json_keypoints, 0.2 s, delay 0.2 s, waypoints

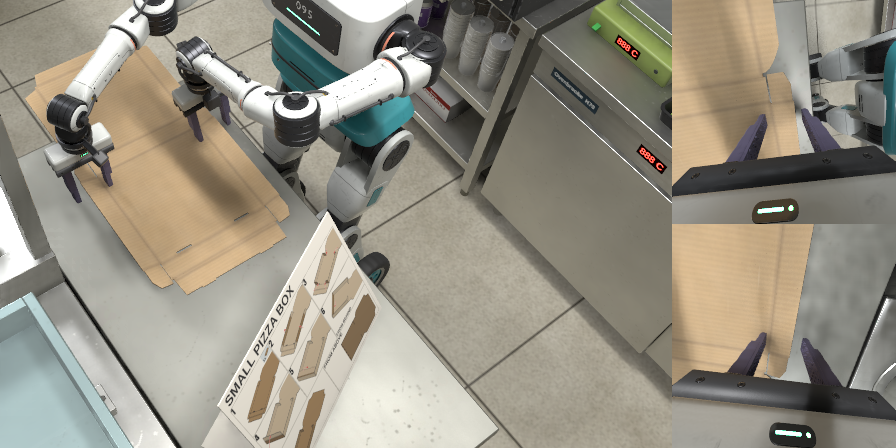R 634 -130 887, -4 1 -100, 99 -13 -4, 65. L 328 -90 890, -14 2 -99, -98 13 14, 65. Base. Camera 1094 879 2417, -44 -32 -84, -71 70 10
{"right": {"points": [638.6, -131.2, 1006.4, 591.9, -125.0, 888.2, 675.8, -135.9, 884.9]}, "left": {"points": [343.8, -92.2, 1008.7, 285.9, -85.1, 895.6, 369.1, -95.7, 884.0]}, "base": [0.0, 0.0, 0.000]}

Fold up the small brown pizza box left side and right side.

{"right": {"points": [621.9, -129.7, 998.2, 575.4, -123.4, 879.9, 659.3, -134.4, 876.7]}, "left": {"points": [338.6, -91.4, 1002.6, 296.2, -85.9, 882.7, 380.2, -97.1, 882.4]}, "base": [-0.6, 0.0, 0.000]}
